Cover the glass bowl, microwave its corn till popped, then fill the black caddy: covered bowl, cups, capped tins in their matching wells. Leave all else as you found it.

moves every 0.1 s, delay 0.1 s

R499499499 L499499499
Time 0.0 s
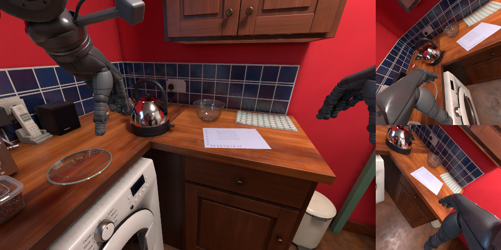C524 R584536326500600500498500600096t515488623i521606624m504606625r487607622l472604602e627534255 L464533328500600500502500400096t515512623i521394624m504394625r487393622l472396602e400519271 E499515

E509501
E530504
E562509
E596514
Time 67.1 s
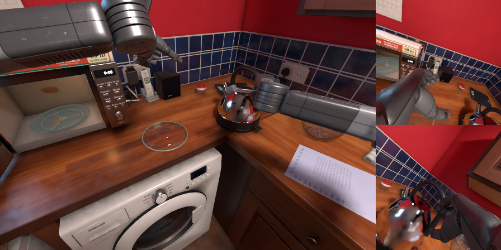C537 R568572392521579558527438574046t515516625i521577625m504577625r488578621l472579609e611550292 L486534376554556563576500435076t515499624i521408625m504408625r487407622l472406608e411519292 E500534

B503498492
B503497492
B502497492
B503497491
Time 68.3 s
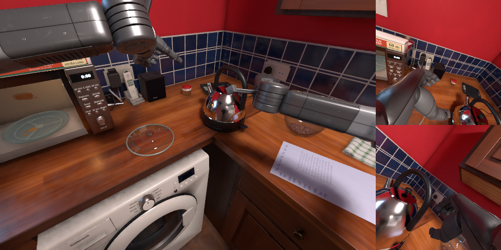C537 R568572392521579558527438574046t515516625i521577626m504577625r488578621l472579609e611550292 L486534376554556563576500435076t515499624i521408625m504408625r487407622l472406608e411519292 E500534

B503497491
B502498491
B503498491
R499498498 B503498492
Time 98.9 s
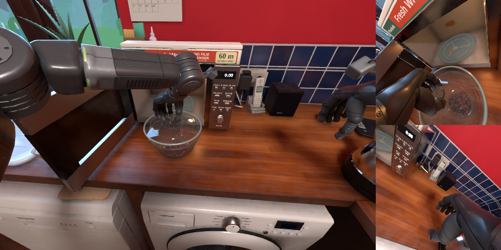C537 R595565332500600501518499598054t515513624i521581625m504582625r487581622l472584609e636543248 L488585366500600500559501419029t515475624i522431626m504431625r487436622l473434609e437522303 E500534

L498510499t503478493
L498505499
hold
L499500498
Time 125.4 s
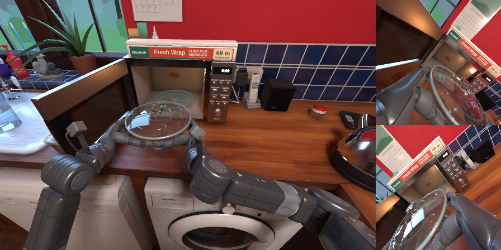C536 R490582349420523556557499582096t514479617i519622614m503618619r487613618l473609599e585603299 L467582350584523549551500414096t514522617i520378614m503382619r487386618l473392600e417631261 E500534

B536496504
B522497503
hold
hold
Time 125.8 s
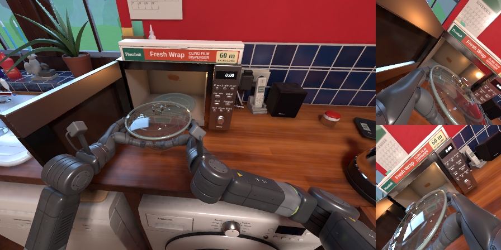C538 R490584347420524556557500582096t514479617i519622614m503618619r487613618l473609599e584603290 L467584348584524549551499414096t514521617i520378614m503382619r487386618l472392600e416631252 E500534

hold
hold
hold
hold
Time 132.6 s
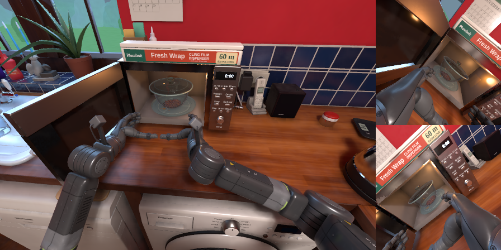C537 R492589364424524561563500578096t515473614i521620615m504621616r487621613l472618591e582606294 L466589365580524555556500417096t515526615i521380615m504379617r487378613l472382591e421630262 E500534

hold
Rt507504503i500502499
Rt536526507i501508495m500506499r500503499
Rt559556498i503513492m500517496r499507497l497501499
Rt558584478i504515490m500525491r497517490l493503497
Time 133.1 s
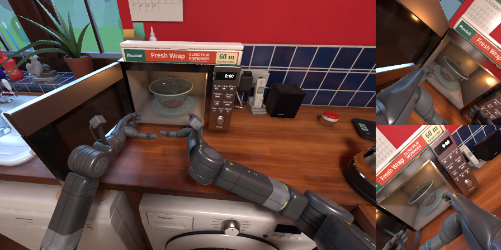C537 R492590364424524561563501578096t549495621i522628611m504628615r487624612l471618591e582606293 L466589365580524555556500417096t515526615i521380615m504379617r487378613l472382591e421630262 E500534

Rt525595460i504512491m500523489r496519488l491503497
Rt487581459i502508493m500513492r497513490l492502497
Rt476547476r498506495l495502497
Rt483517494i501503496r499503497
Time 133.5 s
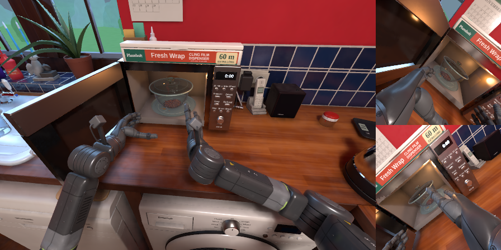C537 R492590364424524561563501578034t569597575i526641601m504651605r483642600l462621588e582606293 L466589365580524555556500417096t515526615i521380615m504379617r487378613l472382591e421630262 E500534

Rt489500507i502494505m500471519r500490509l499499501
Rt488490514i503484513m500416515r503440522l502477515
Rt480484516i502473518m501393475r507400495l511433511
Rt475484512i501480512m501421444r507410452l517418476
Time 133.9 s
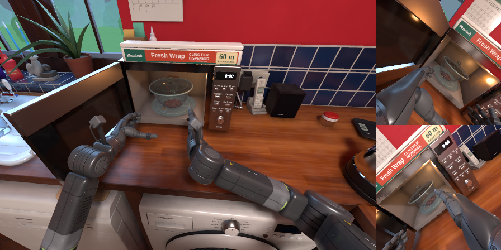C537 R492590364424524561563501578000t556589589i528623616m504570620r485585620l465595603e582606293 L466589365580524555556500417096t515526615i521380615m504379617r487378613l472382591e421630262 E500534

Rt477490506i500487506r505453439l513441455
Ri500493502l508480457
Rt491495498i501500499m500500493l503500481
Rt500494495i501503498m500501495r500500497
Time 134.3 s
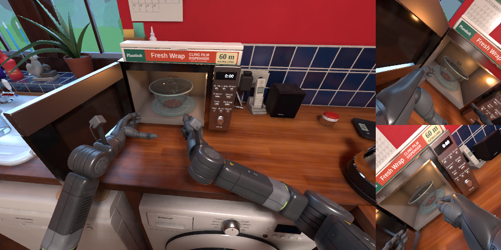C537 R492590364424524561563501578000t533581597i528605625m505539568r490538560l478537556e582606294 L466589365580524555556500417096t515526615i521380615m504379617r487378613l472382591e421630262 E500534

R501499500501499497500t500500496i501505497
R501499502502499494500t499500498i501504497
R502498504504498489500t499499500i501504497l500500499
R502498505505497485500t500498500i501504497e507485508
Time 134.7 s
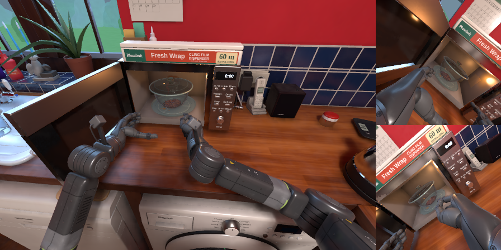C537 R492590365425529560561493579000t533579595i528606624m505540564r490538559l478537555e583604295 L466589365580524555556500417096t515526615i521380615m504379617r487378613l472382591e421630262 E500534

R502499506505496483500e508481509
R502499507505496483500
R502498507506496482500i500504497
R501499507506496482500i500504497
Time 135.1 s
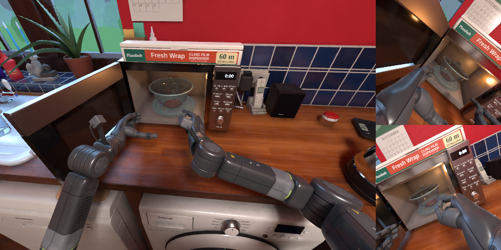C537 R493590368431542559552472581000t533578594i528606624m505540564r490538559l478537554e586597298 L466589365580524555556500417096t515526615i521380615m504379617r487378613l472382591e421630262 E500534

R501498506505496482500i500504497
R501499506505496482500i501504497e504481507
R501498507506496482500i501504497e504480507
R501499507506496482500i501504497e503482507
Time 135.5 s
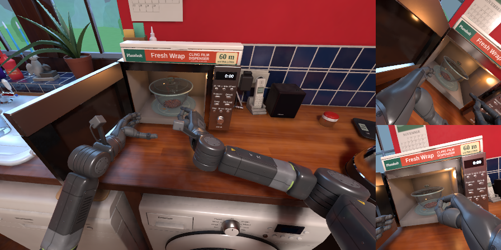C537 R493591372441555559538454580000t533578594i528606624m505540564r490538559l478537554e587589301 L466590365580524555556500417096t515526615i521380615m504379617r487378613l472382591e421630262 E500534

R501499506505496482500e502484506
R501499506505496482500i500504497e501484505
R501498506506496483500i500504497e501483505
R501499506506496482500
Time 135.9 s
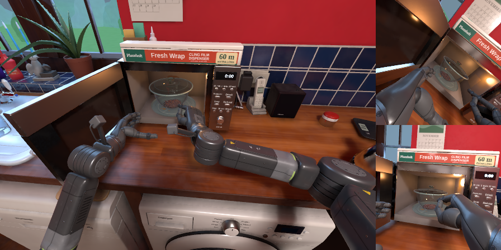C537 R494591375452564561519440578000t533578594i528606624m505540564r490538559l478537554e588583303 L466590365580524555556500417096t515526615i521380615m504379617r487378613l472382591e421630262 E500534

R501500507506496482500i501504497
R500499507506496482500i501504497
R500500506505496483500i501504497
R500499506505496482500
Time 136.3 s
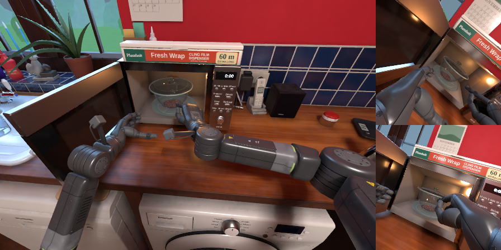C537 R495591378466569564498432573000t533578594i528606624m505540564r490538559l478537554e587577305 L466589365580524555556500417096t515526615i521380615m504379617r487378613l472382591e421630262 E500534

R500499511505496483500e495483505
R499499519505497485500i500504497e491483506
R497499523504498490500i500504497e488488506
R496500522502499495500i500504497
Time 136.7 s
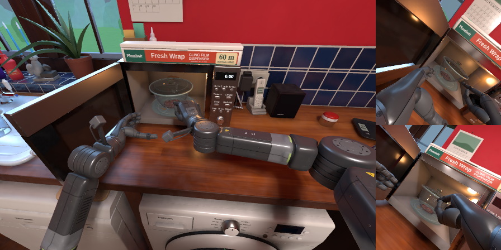C537 R494592385478571567480429568000t533578594i528606624m505540564r490538559l478537554e584571307 L466590365580524555556500417096t515526615i521380615m504379617r487378613l472382591e421631262 E500534

R497499515i501504497
Ri501504497
Ri501504497
Ri501504497 L501498499
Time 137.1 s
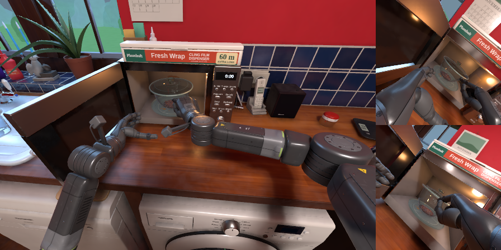C537 R493592389479571567479429568000t533578594i528606624m505540564r490538559l478537554e581570308 L466590365580524555556500417096t515526615i521380615m504379617r487378613l472382591e421631262 E500534

Ri500504497
Ri500504497
R501499500i500504497
R500497504i501504497
R499495507i501504497
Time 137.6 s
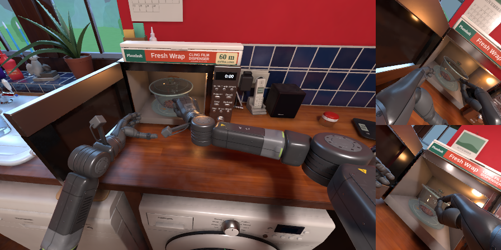C537 R494592390479571567479429568000t533578594i528606624m505540564r490538559l478537554e581570308 L466590365580524555556500417096t515526615i521380615m504379617r487378613l472382591e421630262 E500534

R498495507i501504497
R499497505i500504497
R500498504i500504497
R500498504i500504497
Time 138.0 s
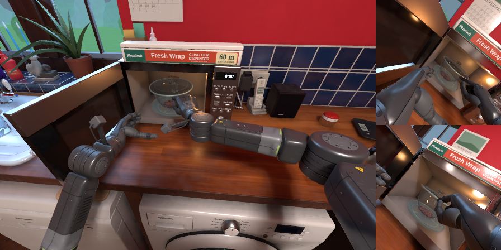C537 R493591393479571567479429568000t533578594i528606624m505540564r490538559l478537554e579570308 L466590365580524555556500417096t515526615i521380615m504379617r487378613l472382591e421630262 E500534

R499498504i501504497
R499499504i501504497
R500499504i501503498
Ri501504497
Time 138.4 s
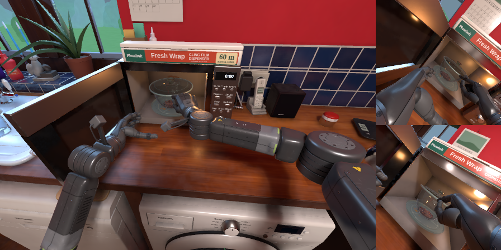C537 R492591395479571568479429567000t533578594i528607624m505540564r490538559l478537554e578570309 L466590365580524555556500417096t515526615i521380615m504379617r487378613l472382591e421630262 E500534

R501499497i500504497
R502499489i500505496
R505499479i500504497e513498497
R506499472
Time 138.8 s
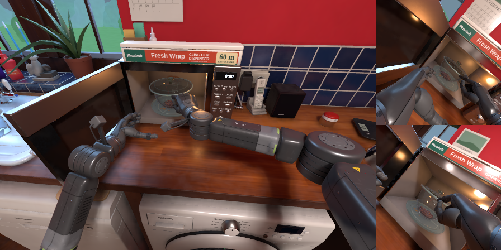C537 R493591393479571567479429568000t533578594i528609623m505540564r490538559l478537554e581570308 L466590365580524555556500417096t515526615i521380615m504379617r487378613l472382591e421631262 E500534

R506498474
R504498480
R502499489
hold
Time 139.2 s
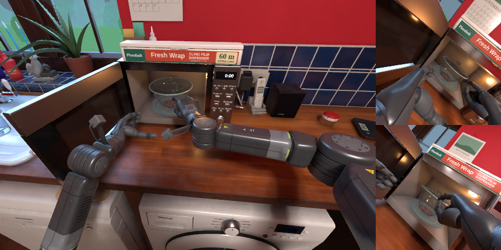C537 R494590383479571568479429567000t533578594i529610621m505540564r490538559l478537554e585570307 L466589365580524555556500417096t515526615i521380615m504379617r487378613l472382591e421630262 E500534

hold
R498501509i500499500
R497502518
R497503522e488498504
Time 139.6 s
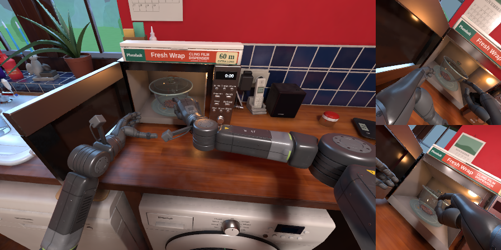C537 R494591386479571568479429568000t533578594i529610621m505540564r490538559l478537554e583571307 L466589365580524555556500417096t515526615i521380615m504379617r487378613l472382591e421630262 E500534

R497502519
R498500513
R498499508
R500498505
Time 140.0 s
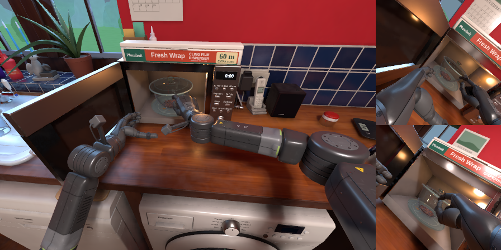C537 R493592393479571567479429568000t533578594i529609621m505540564r490538559l478537554e579570308 L466589365580524555556500417096t515526615i521380615m504379617r487378613l472382591e421630262 E500534

R500498505
R500499506
R499499505
R500499503
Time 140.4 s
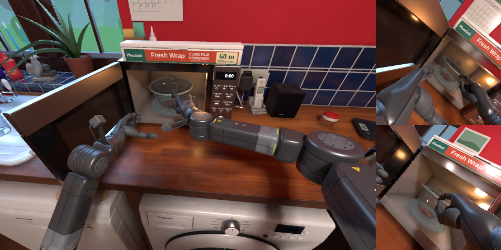C537 R492592396479571567479429568000t533578594i529609621m505540564r490538559l478537554e578570309 L466589365580524555556500417096t515526615i521380615m504379617r487378613l472382591e421630262 E500534

hold
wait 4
R501498498
hold
hold
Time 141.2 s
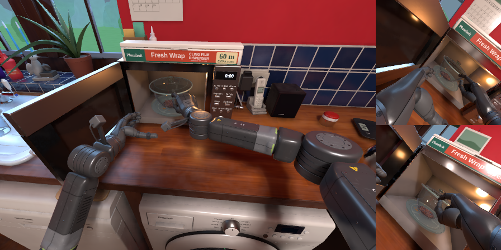C537 R492592396479571567479429568000t533578594i529609621m505540564r490538559l478537554e578570309 L466589365580524555556500417096t515526615i521380615m504379617r487378613l472382591e421630262 E500534

hold
R502498488 L497487496499500501500t500496503i500504503m500506504r500507504l500506505
R505498477 L494474493498499503500t500489507i500510507m500512507r500513508l500511509
R510498471e520499494 L491458489497499504500t500488507i500511508m500512508r500513508l500511509
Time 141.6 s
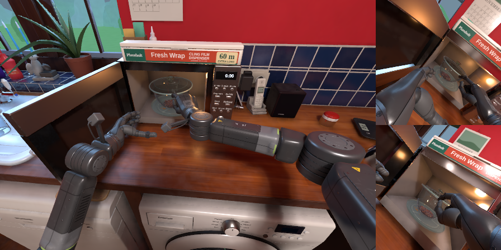C537 R493592391479571568479429567000t533578594i529609621m505540564r490538559l478537554e581571308 L464585364579526555557500418096t515523618i521383617m504384620r487384617l472387596e420628265 E500534

R517498471500501500500e522498493 L489451487496499505500i500511507m500512505r500512505l500510507
R530496474500503500500e530497489 L487445486496499506500t500493503i500513505m500512503r500513502l501509506
R542496478499505500500e536498485 L487444486496499506500t500491503i500514503m500512501r500512501l501510505
R550495481500506500500e540497481 L488444485496499506500t500488502i500510501m500512500r500512500l501506503
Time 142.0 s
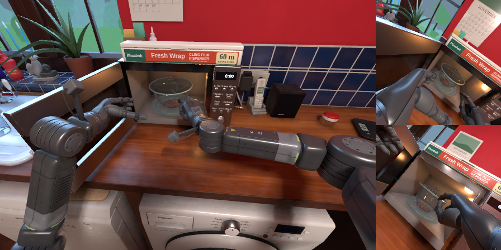C537 R504591381482571568482429568000t533578594i529609621m505540564r490538559l478537554e593570304 L459564359576535554558499419096t515512623i521400625m504400626r487401622l472400604e413615280 E500534

R552494481500507500500e541496478 L487444485496499506500t500490501i500509500m500511500r500512500l500504502
R552494481500507500500e539495476 L484445486496499506500t500493500i500511500m500512500r500511500l500500501
R552493480500506500500e537496473 L480446488496499506500t500492500i500512500m500512500r500512500
R551494480499506500500e537495470 L472452490496499506500t500488500i500512500m500512500r500510500l500504502e471444511
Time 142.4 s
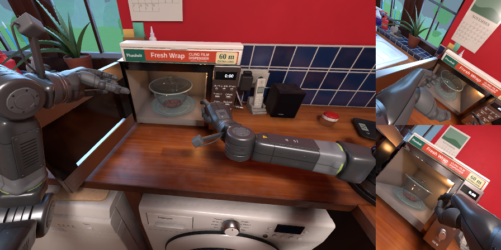C537 R526589373488570570488429569000t533578594i529609621m505540564r490538559l478537554e609568293 L452542353572545553560500420071t515500624i521413626m504415625r487415622l472403606e408594293 E500534

R552494481499507500500e535494468 L462459493496499506500t500488500i500505500m500505500r500505500l500509503e457446494
R551494481500506500500e533494466 L452471497497499505500t500489500i500505500m500504500r500503500l500511502e462462485
R550494480500506499500e532494462 L446480502497500503500t500497500m500502500l500513501e473478485
R549494481500506499500e528494462 L444489505498500503500t501484499i500512499m500507499
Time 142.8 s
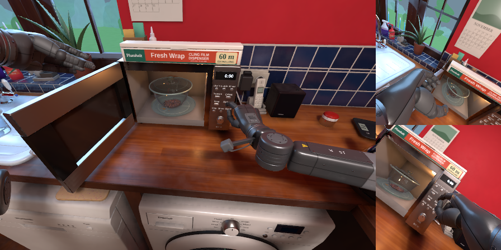C537 R548587366494571570494429571000t533578594i529609621m505540564r490538559l478537554e624566279 L433529352568552551560500420051t515487625i521421625m504422625r487421622l473416609e393577290 E500534

R546495483500506500500e524494463 L444494507498500503500t500498500i500502500m500501500r500501500l500502500
R535496487500505500500 L444500506t501490498i500505499m500502499l500501500
R523497491500503500500 L447506505499500502500t500504500i500496500m500497500
R512498495 L459524503499499502500
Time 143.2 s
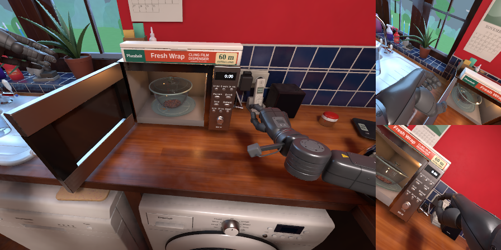C537 R563585360499571571499429571000t533578594i529609621m505540564r490538559l478537554e631564267 L410529355567556550560500420038t516479624i521426625m504424625r487422622l472420609e386576283 E500534

L476541500
L495551497
L510551494
L530537489501498499500
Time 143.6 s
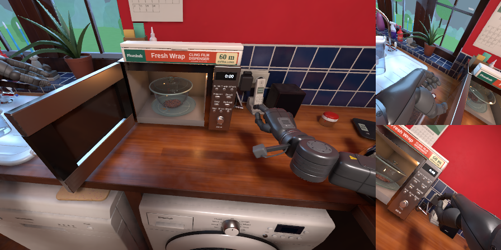C537 R564585360499571571499429571000t533578594i529609621m505540564r490538559l478537554e632564265 L406548354566557550561500420046t515483624i521423625m504423625r487422622l472420609e384591273 E500534

L546521486502496498500
L555509486503494497500
L559506489503493496500
L559506494504493495500t500502500
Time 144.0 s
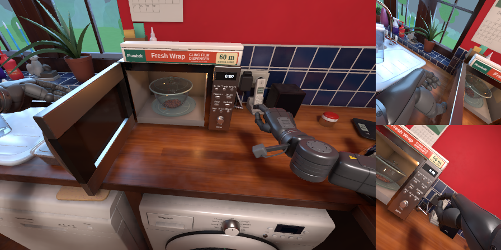C537 R564585360499571571499429571000t533578594i529609621m505540564r490538559l478537554e632564266 L426555350563552557567500426045t515483624i521423625m504423625r487422622l472420609e389600273 E500534

R500499500 L558506499505492495500
L557507503505492495500
L557506507505492495500
L557506511505492495500
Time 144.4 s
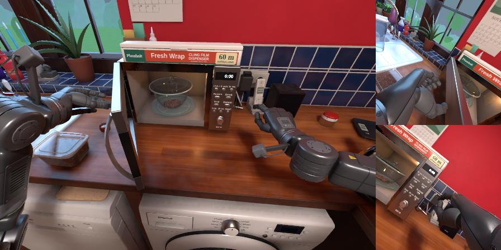C537 R564585360499571571499429571000t533578594i529609621m505540564r490538559l478537554e632564266 L450558351559543568575500434046t515484624i521423625m504423625r487422622l472420609e403604283 E500534

L556506514505491495500
L554506519506491495500
L550506523506492496500e544503518
L543505524505493497500e537500514
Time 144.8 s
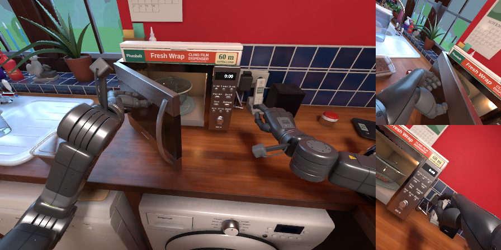C537 R564585360499571571499429571000t533578594i529609621m505540564r490538559l478537554e631564266 L472560359553534578583500444046t515484624i521423625m504423625r487422622l472420609e422607293 E500534

L536504524505494497500e532499512
L529504523504495498500e528498509
L524504523503495498500e525498507
L521502523503496498500e523496506
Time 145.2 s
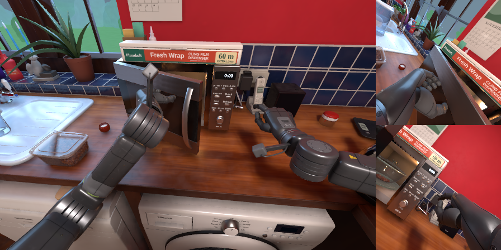C537 R564585360499571571499429571000t533578594i529609621m505540564r490538559l478537554e631564265 L485562370547527584587500451046t515484624i521423625m504423625r487422622l472420609e434606297 E500534

L520503522503496498500e521496506
L515502518503497498500
L510501514502497499500
L507500512502498499500
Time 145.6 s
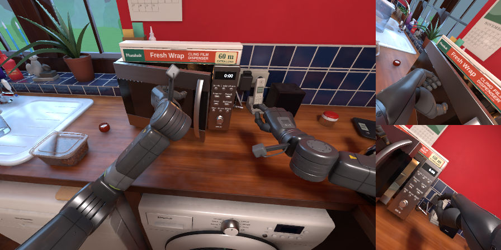C537 R564585360499571571499429571000t533578594i529609621m505540564r490538559l478537554e631564265 L492563378544523587589500455046t515484624i521423625m504423625r487422622l472420609e441604299 E500534

L507500512502498499500
L507501513502498499500
L508501513502498499500
L507501513501498499500
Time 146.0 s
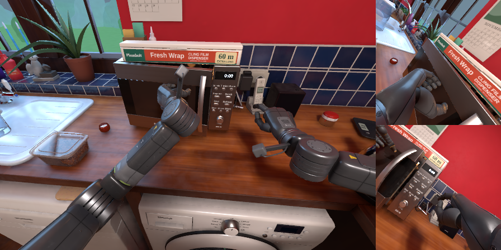C537 R564585360499571571499429571000t533578594i529609621m505540564r490538559l478537554e631564266 L496564384541520589591500458046t515484624i521423625m504423625r487422622l472420609e446603300 E500534

L506500512501498499500
L505500510502498499500
L504500509e505494503
L503500508501499500500
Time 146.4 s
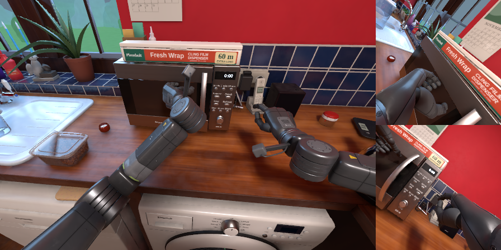C537 R564585360499571571499429571000t533578594i529609621m505540564r490538559l478537554e631564266 L498564389539518590592500461046t515484624i521423625m504423625r487422622l472420609e449601301 E500534

L504500508501499500500
L504501507i501498501
hold
hold
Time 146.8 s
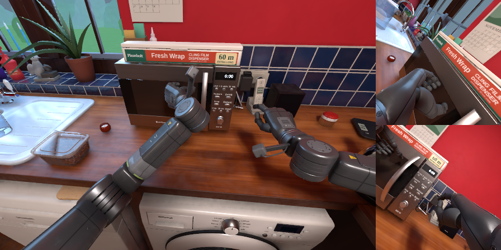C537 R564585360499571571499429571000t533578594i529609621m505540564r490538559l478537554e632564266 L499564391537517592593500463046t515484624i520424625m504423625r487422622l472420609e451600302 E500534

hold
Li502498501
hold
R499501503 Li503498501
R499501504 Li503498502
R499501504
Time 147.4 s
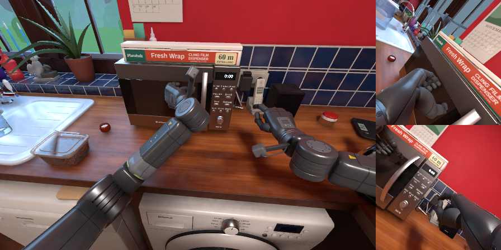C537 R564585361499571571499429571000t533578594i529609621m505540564r490538559l478537554e631564267 L499564391536517592593500463046t515484624i521423625m504423625r487422622l472420609e451600302 E500534

hold
Li502497501
R500501502
hold
L502500508
L503500510
hold
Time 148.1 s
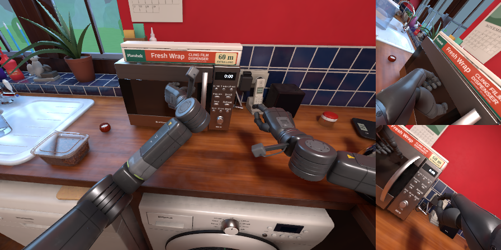C537 R564585361499571571499429571000t533578594i529609621m505540564r490538559l478537554e631564267 L499564391536517592593500463046t515484624i521424626m504423625r487422622l472420609e451600302 E500534

hold
Li503496500
L503500509
hold
L503500510
